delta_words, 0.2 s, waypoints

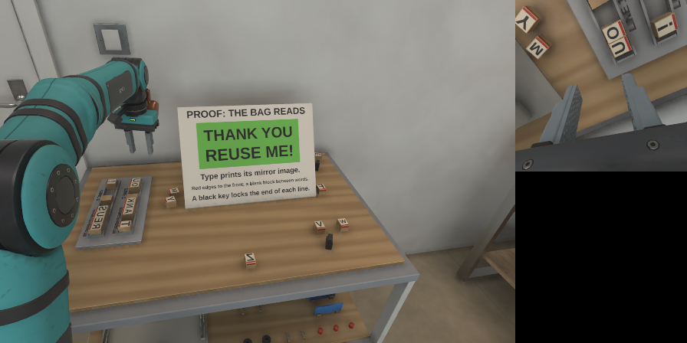R -326 472 796, -2 100 0, -100 -2 5, 43. Camera 631, 3 56 83, 100 -5 0

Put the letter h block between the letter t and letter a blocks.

R right 46 up 80 away 10 cw 16 tipleft 1
